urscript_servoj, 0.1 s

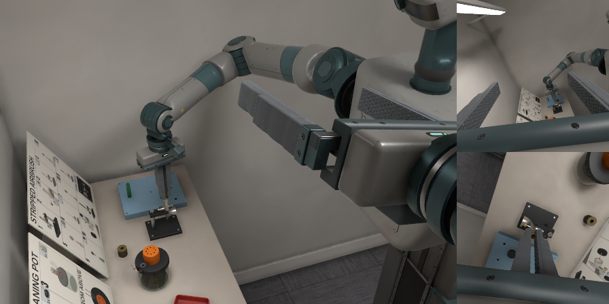R joints 28 74 -45 112 -109 81 -72, 455 -489 141, 0 1 -100, 96 27 0, 7. L joints 102 71 -50 107 -23 65 -42, 418 240 842, 7 -98 -16, -97 -3 -24, 128. Torso joints 843. Base. Camera 630 604 1078, -26 -77 -59, -95 32 0
servoj([0.4924, 1.2874, -0.7876, 1.9478, -1.9060, 1.4076, -1.2650]) # right
rq_move(241) # right
servoj([1.7731, 1.2433, -0.8700, 1.8624, -0.4069, 1.1409, -0.7328]) # left
rq_move(0) # left
set_torso([0.843])
set_base([0.000, 0.000, 0.0000])

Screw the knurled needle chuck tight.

servoj([0.4590, 1.2745, -0.7420, 1.9452, -1.9144, 1.4277, -0.6614]) # right
rq_move(255) # right
set_base([0.000, 0.000, -0.0002])
